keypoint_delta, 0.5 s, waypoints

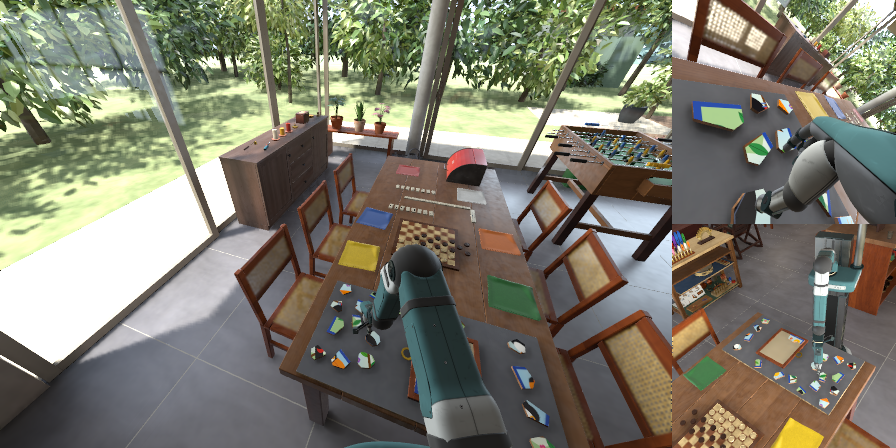R 123 914 548, 6 100 0, -17 1 99, 47, tips 16 4 125, 15 90 126, 6 44 74. Base. Camera 1744, 0 61 79, 100 0 0

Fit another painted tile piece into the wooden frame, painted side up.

R472507528497502501493498509t500500500i500500500m500500500
